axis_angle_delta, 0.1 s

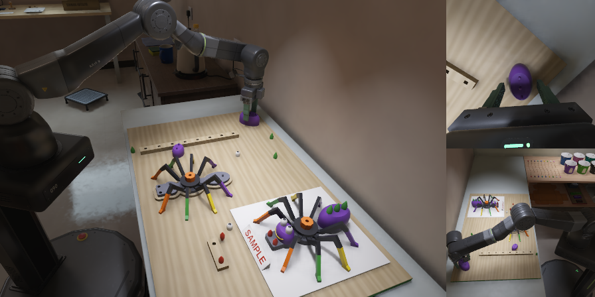R 634 480 853, 0 0 -100, 29 96 0, 69. Base. Camera 708 -548 1399, -14 81 -57, 98 19 2

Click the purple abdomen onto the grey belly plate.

position: 0.0 0.0 -1.5; rotation: 0.61 -0.72 0.34 0.1
base: 0.0 0.0 0.0
